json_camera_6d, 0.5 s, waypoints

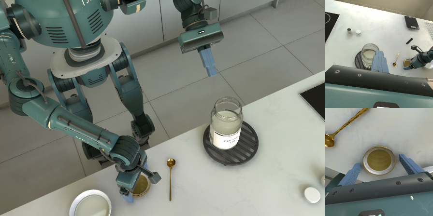R -79 230 960, 8 58 81, -34 78 -53, 106. L 133 -97 833, 32 95 0, -94 32 -11, 0. Camera 920, -8 -58 -81
{"right": {"position": [-0.079, 0.230, 0.960], "rotation": [0.937, 0.233, -0.261, -0.340, 0.778, -0.529], "gripper": 0.106}, "left": {"position": [0.133, -0.097, 0.833], "rotation": [0.108, -0.037, -0.993, -0.942, 0.317, -0.114], "gripper": 0.000}}

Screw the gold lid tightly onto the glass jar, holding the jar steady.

{"right": {"position": [-0.078, 0.236, 0.964], "rotation": [0.937, 0.233, -0.262, -0.341, 0.777, -0.529], "gripper": 0.106}, "left": {"position": [0.133, -0.097, 0.833], "rotation": [0.108, -0.037, -0.993, -0.942, 0.317, -0.114], "gripper": 0.000}}
